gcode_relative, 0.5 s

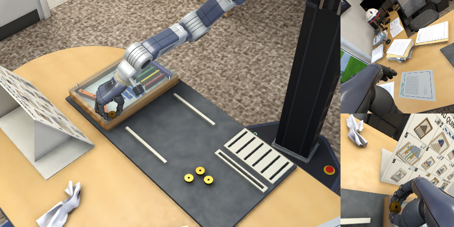R 526 -455 71, 0 1 -100, 79 -62 0, 19, tips 14 29 124, 24 62 126, 6 64 125, -10 42 56, -22 42 51. L 371 334 413, 0 0 -100, -100 0 0, 96, tips 15 12 123, 21 -106 124, 4 -106 125, -13 -107 122, -28 -104 102. Base. Camera 1179 297 1189, -52 -40 -76, -58 82 -4

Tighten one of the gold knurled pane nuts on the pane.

T1 G91 G1 X0.8 Y-1.3 Z-0.1 A-0.1 B0.2 C-60.5 S4.4
T2 G91 G1 X0.1 Y0.4 Z-0.1
